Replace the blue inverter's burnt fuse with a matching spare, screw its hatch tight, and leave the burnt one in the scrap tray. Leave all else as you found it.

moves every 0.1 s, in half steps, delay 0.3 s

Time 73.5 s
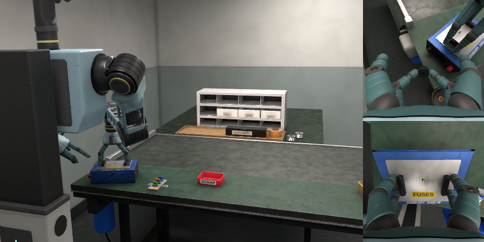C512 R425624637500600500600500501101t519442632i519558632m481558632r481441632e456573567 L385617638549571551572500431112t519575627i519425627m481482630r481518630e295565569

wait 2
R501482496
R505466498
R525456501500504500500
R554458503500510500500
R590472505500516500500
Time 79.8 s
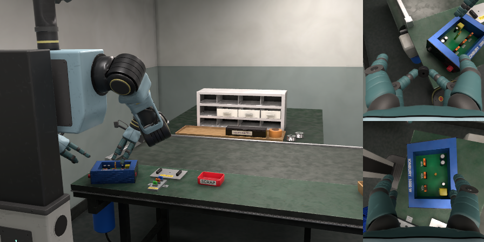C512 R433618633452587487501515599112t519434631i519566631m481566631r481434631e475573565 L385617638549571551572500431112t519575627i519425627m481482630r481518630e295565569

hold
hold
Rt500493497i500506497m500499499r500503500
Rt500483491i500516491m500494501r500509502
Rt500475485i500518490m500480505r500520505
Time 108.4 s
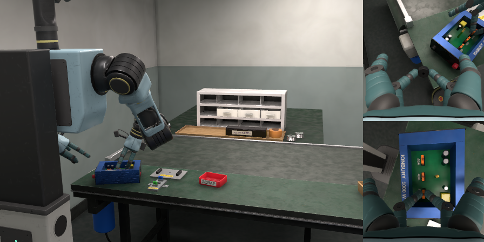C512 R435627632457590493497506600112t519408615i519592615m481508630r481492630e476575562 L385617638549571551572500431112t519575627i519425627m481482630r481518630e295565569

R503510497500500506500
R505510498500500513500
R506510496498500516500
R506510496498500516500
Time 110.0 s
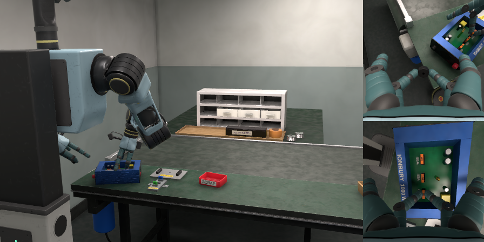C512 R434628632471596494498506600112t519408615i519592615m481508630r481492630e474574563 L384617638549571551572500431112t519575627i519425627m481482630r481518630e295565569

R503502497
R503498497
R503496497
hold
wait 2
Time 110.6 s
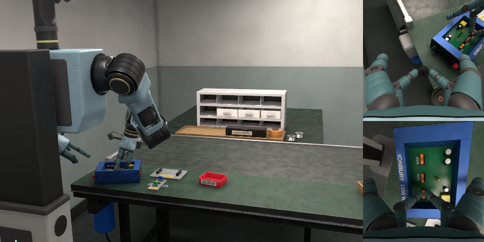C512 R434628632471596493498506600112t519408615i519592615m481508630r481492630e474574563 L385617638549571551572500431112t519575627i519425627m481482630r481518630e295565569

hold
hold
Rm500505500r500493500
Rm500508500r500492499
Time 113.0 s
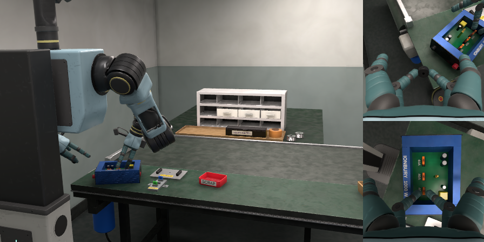C512 R436624632457590498496501600112t519408615i519592615m481513631r481488631e478576559 L385617638549571551572500431112t519575627i519425627m481482630r481518630e295565569

hold
hold
Rm500490497r500510497
hold
Rr500508497
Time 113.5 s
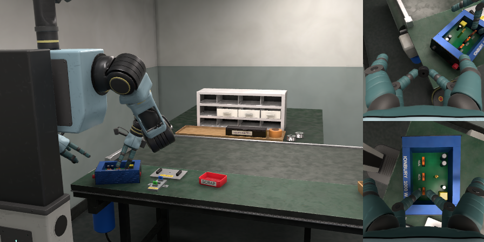C512 R436624632456590497496501600112t519408615i519592615m481513631r481488631e478576559 L385617638549571551572500431112t519575627i519425627m481482630r481518630e295565569

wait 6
R503502499
R503504497
R503508497
R503510497
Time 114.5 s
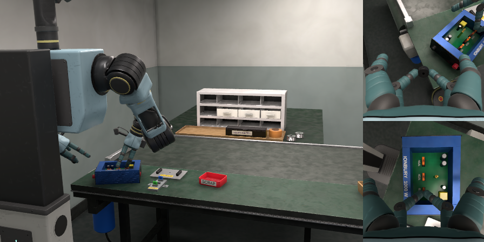C512 R436624632456590497496501600112t519408615i519592615m481506629r481494629e478576559 L385617638549571551572500431112t519575627i519425627m481482630r481518630e295565569

R501512498
R501510498
R501510498500498500500m500495498r500504499
R503512497m500493497r500506498
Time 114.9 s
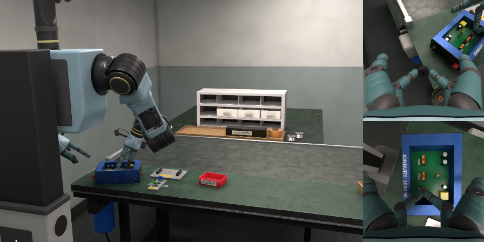C512 R436625632456590497496501600112t519408615i519592615m481506629r481494629e478576559 L385617638549571551572500431112t519575627i519425627m481482630r481518630e295565569

R503514497m500491496r500509497
R503516497m500490496r500511496
R503516497m500488495r500514494
Rm500487495
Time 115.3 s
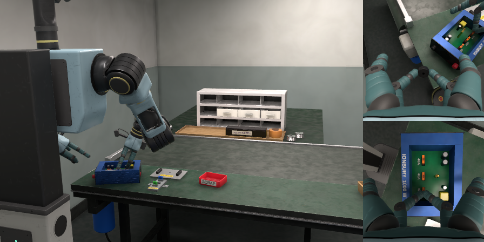C512 R436625632456590497495501600112t519408615i519592615m481505628r481494629e478576559 L385617638549571551572500431112t519575627i519425627m481482630r481518630e295565569

Rr500515492
hold
hold
R500500496
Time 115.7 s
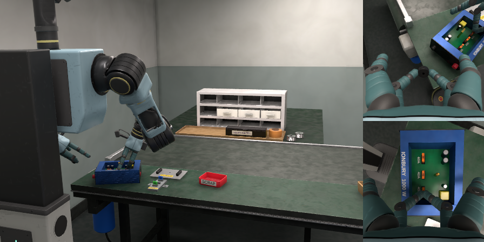C512 R437626632457590497495501600112t519408615i519592615m481504628r481495629e478576559 L385617638549571551572500431112t519575627i519425627m481482630r481518630e295565569

R501486496m500498499r500503499
R503470497
R503454497
R503452497
R503460497
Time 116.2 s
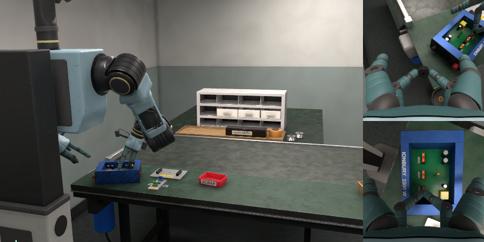C512 R437625632457590497495501600112t519408615i519592615m481506629r481493629e478576559 L385617638549571551572500431112t519575627i519425627m481482630r481518630e295565569

R503476497
hold
hold
hold
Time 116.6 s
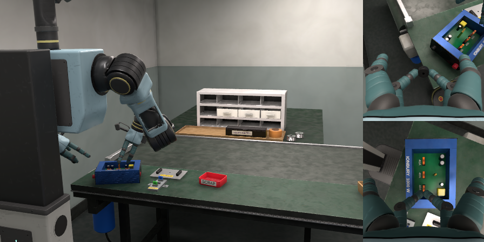C512 R437618632457590497495501600112t519408615i519592615m481506629r481493630e479575559 L385617638549571551572500431112t519575627i519425627m481482630r481518630e295565569

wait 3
R508500501498510499500t500528515i500472515m500544503r500457503
R516502502497520497500t500526516i500474516m500560502r500441502
R530506505494536493500m500554500r500446500
R543508505490550492500
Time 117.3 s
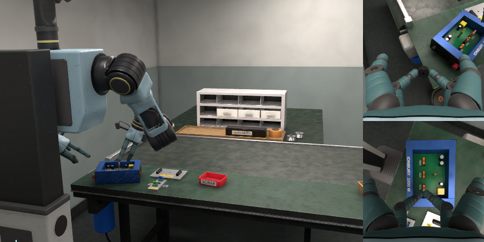C512 R437617632456590497495501600112t519409616i519592616m481507630r481493630e480575559 L385617638549571551572500431112t519575627i519425627m481482630r481518630e295565569

R550510508486562491500
R554510509485566488500
R556508510485568488500
R556508510485570488500
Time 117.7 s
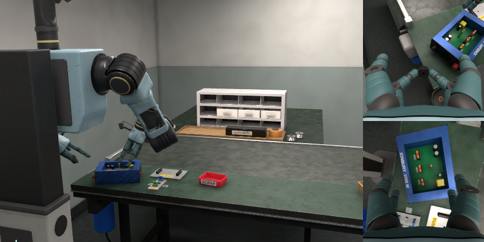C512 R442619633459591502516505599112t519434631i519567631m481563632r481437632e480576558 L385617638549571551572500431112t519575627i519425627m481482630r481518630e295565569

R556508510485570488500
R556508510485570488500
R556508510486570486500
R556508510486570486500
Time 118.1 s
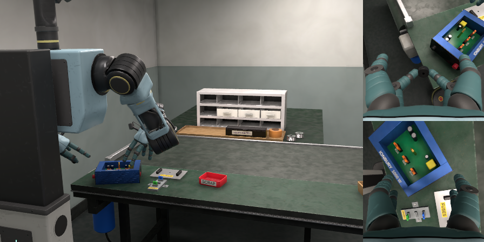C512 R452620635467594508554511584112t519434631i519567631m481566631r481434631e481577556 L385617638549571551572500431112t519575627i519425627m481482630r481518630e295565569

R555506512486570486500
R555506512485568488500
R555508512485568488500
R556510510485568488500
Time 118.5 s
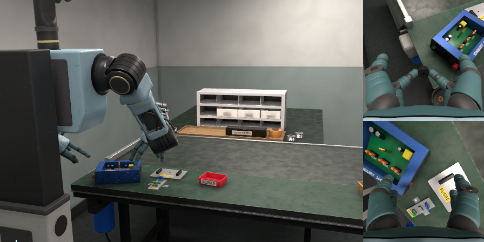C512 R461622638478597511583513554112t519434631i519567631m481566631r481434631e481577556 L385617638549571551572500431112t519575627i519425627m481482630r481518630e295565569

R558512511483570487500e499482527
R555514512485570488500
R553516511485566488500
R549514512487560489500
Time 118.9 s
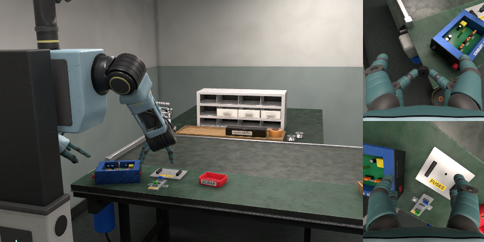C512 R471624640489599508598510517112t519434631i519567631m481566631r481434631e480576558 L385617638549571551572500431112t519575627i519425627m481482630r481518630e295565569

R540510508489548490500
R528508504493534491500
R515504501498520495500
hold
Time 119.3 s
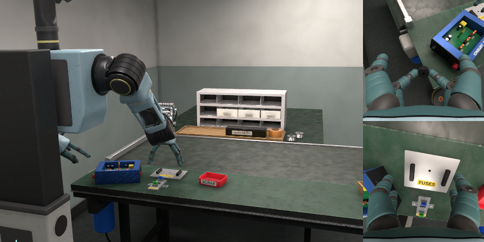C512 R480626642497600502598504479112t519434631i519567631m481566631r481434631e479572564 L385617638549571551572500431112t519575627i519425627m481482630r481518630e295565569

hold
hold
hold
hold
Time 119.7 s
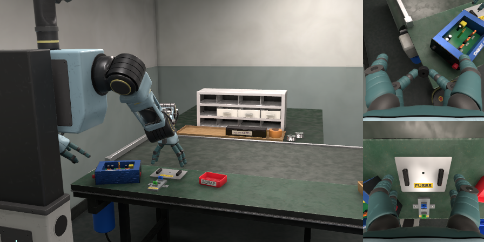C512 R482627643500600500594500467112t519434631i519567631m481566631r481434631e478570566 L385617638549571551572500431112t519575627i519425627m481482630r481518630e295565569

hold
R501510498
R501522498
R501538498
R501548498
R501546498
R501536496500500500500
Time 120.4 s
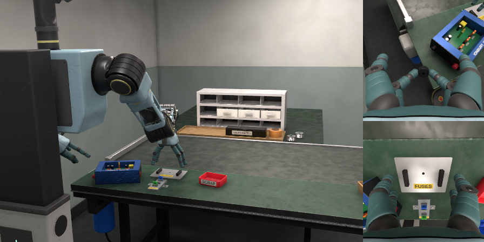C512 R482629643500600500595500467112t519434631i519567631m481566631r481434631e478570566 L385617638549571551572500431112t519575627i519425627m481482630r481518630e295565569

hold
hold
hold
R499500497
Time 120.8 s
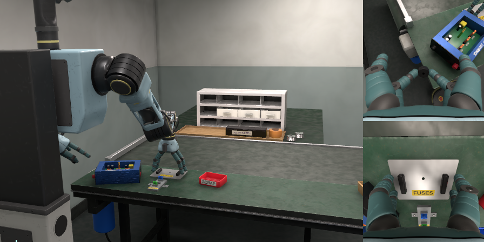C512 R483636643500600500595500467112t519434631i519567631m481566631r481434631e477570567 L385617638549571551572500431112t519575627i519425627m481482630r481518630e295565569

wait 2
Rt500511500i500488500m500489500r500512500
Rt500509503i500486504m500487504r500513504
Rt500502499i500497499m500497499r500503499
Rt500501500i500499500m500499500r500501500
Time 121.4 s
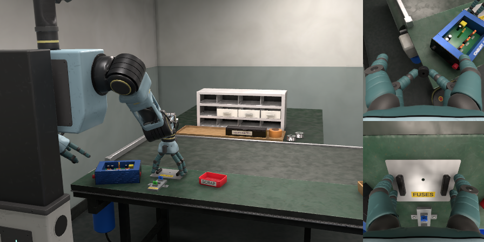C512 R482637643500600500594500467112t519435631i519566631m481565631r481434631e476570567 L385617638549571551572500431112t519575627i519425627m481482630r481518630e295565569

Rt500517501i500476502m500476502r500525502
Rt500532501i500452499m500452499r500548499
Rt500539499i500440493m500441493r500559493
Rm500441492
Ri500441492
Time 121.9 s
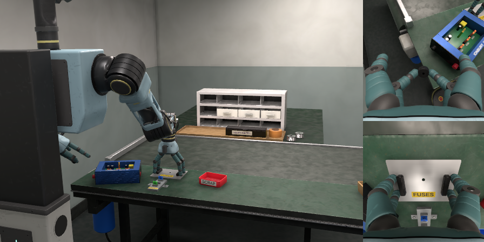C512 R482637643500600500594500467099t519443632i519558632m481558632r481442632e476570567 L385617638549571551572500431112t519575627i519425627m481482630r481518630e295565569

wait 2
R501482498
R501464498
R499432497
R492412497
R464410493500492500500
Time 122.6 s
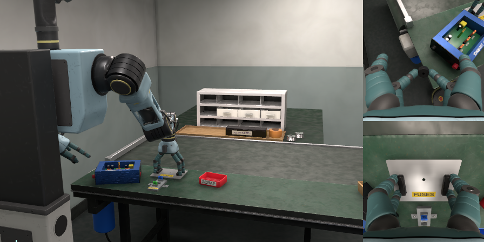C512 R482636643500600500594500467096t519445632i519557632m481557632r481444633e476570567 L385617638549571551572500431112t519575627i519425627m481482630r481518630e295565569

R431424490500486500500
R400452487500478500500
R382476484498476499500e465512498
R374492483498474499500
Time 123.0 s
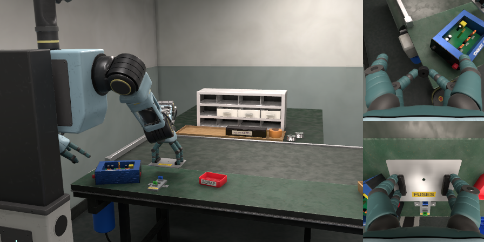C512 R480623643500600501595500469096t519445632i519557632m481557632r481444633e478571566 L385617638549571551572500431112t519575627i519425627m481482630r481518630e295565569

R370498482497474501500
R370500482499472502500
R374500483499472502500
R380500484500474500500
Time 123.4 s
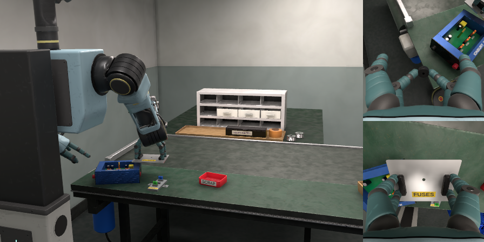C512 R461619640501600500598499482096t519445632i519557632m481557632r481444633e472573565 L385617638549571551572500431112t519575627i519425627m481482630r481518630e295565569

R390500485499476502500
R415498488501482503500
R440498490501488503500
R466498494
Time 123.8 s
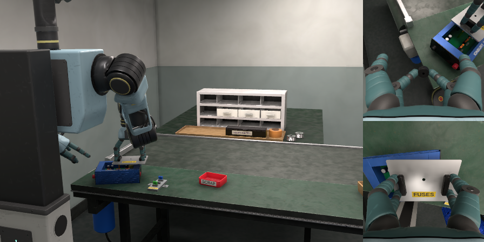C512 R440619638501600500600499498096t519445632i519557632m481557632r481444633e463575565 L385617638549571551572500431112t519575627i519425627m481482630r481518630e295565569

R487498495500496500500
R497498497
hold
hold
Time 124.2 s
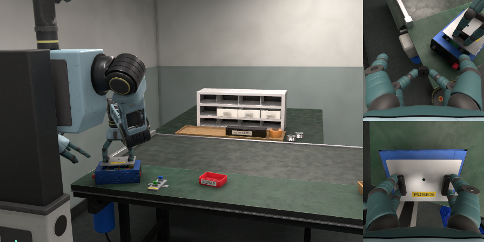C512 R429619636500600500600500505096t519445632i519557632m481557632r481444633e458574566 L385617638549571551572500431112t519575627i519425627m481482630r481518630e295565569

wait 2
R501506498
R503514499501502503500
R503520497
R503520497
R501518496500500500500
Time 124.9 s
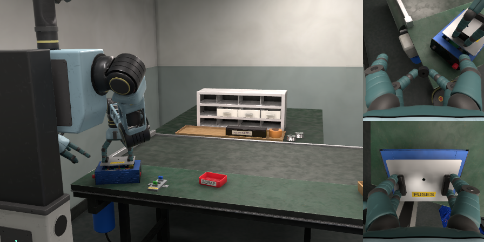C512 R429619636500600500600500506096t519445632i519557632m481557632r481444633e457574566 L385617638549571551572500431112t519575627i519425627m481482630r481518630e295565569

R501514498
R501510498
R501504498
hold
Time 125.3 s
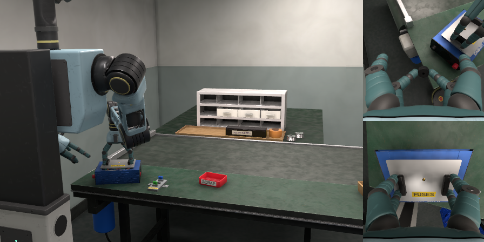C512 R430623636499600500600501505096t519445632i519557632m481557632r481444633e457575565 L385617638549571551572500431112t519575627i519425627m481482630r481518630e295565569

hold
hold
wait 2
Rt500519502i500469502m500469502r500529502
Rt500499500i500499500m500499500r500499500
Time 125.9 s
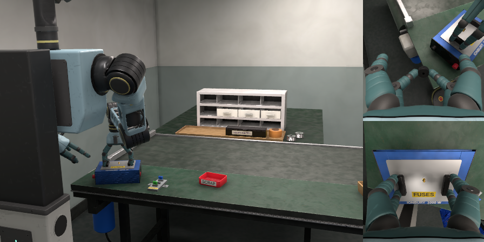C512 R429624636500600500600500505097t519445632i519557632m481557632r481444633e457575565 L385617638549571551572500431112t519575627i519425627m481482630r481518630e295565569

Rt500498500i500502500m500502500r500498500
Rt500496500i500504500m500504500r500496500
Rt500493500i500505500m500505500r500496500
Rt500492500i500506500m500506500r500494500
Rt500495499m500506499r500493498
Ri500502499m500505498r500493498
R501490496m500503499r500495498
R501474496m500500499r500499500
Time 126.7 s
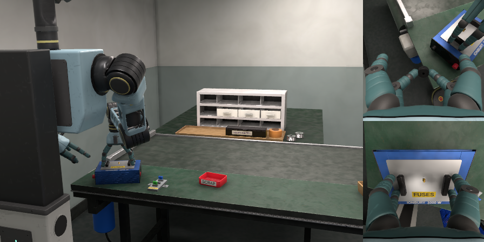C512 R429624636500600500600500505112t519436632i519564632m481563632r481438633e457575565 L385617638549571551572500431112t519575627i519425627m481482630r481518630e295565569

R510456497504496501500m500499500r500501500 L507498498497496501500
R526446499511490504500r500502500e533506493 L517496500491488501500
R545452500518482509500 L533496502482474502500
R564466500526476512500 L552494504473458503500
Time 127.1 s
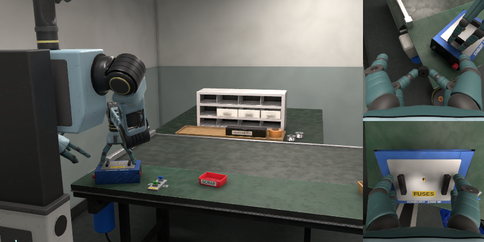C512 R429623636500600500600500505112t519434631i519566631m481568631r481432631e457575565 L385617638549571551572500431112t519575627i519425627m481482630r481518630e295565569

R575480500529470513500 L569494504464446504500
R579488499531468514500 L579490506460438504500
R580490502531468514500 L583490505456436505500e663570543
R578490501533468514500 L583490507455434507500
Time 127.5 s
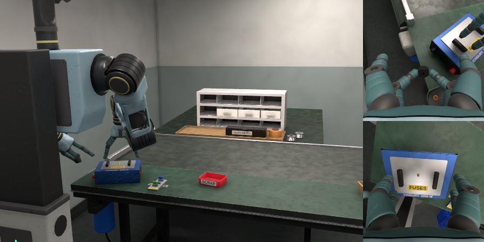C512 R435615637495600509599503513112t519434631i519566631m481567631r481434631e464577562 L389617639542575551580495440112t519575627i519425627m481482630r481518630e302572569

R578490501533468514500 L583492507455434507500
R578492501533468514500 L583492507456434505500
R580492502533470514500 L583494507456436505500
R578492501533470514500 L581494506456436505500
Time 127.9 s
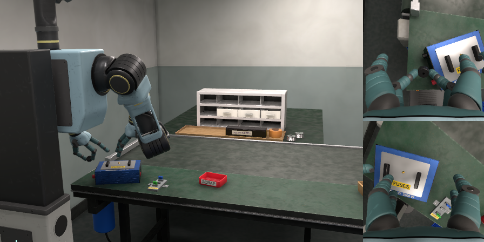C512 R448613638484596524594507532112t519434631i519566631m481567631r481434631e476580553 L401617641523588542596487475112t519575627i519425627m481482630r481518630e327585574

R578490501533470514500 L578496508457436506500
R578490503533468514500 L574498506460438504500e620452544
R576492502531468514500 L562498506464448504500
R571492503529470513500 L546498502473462503500
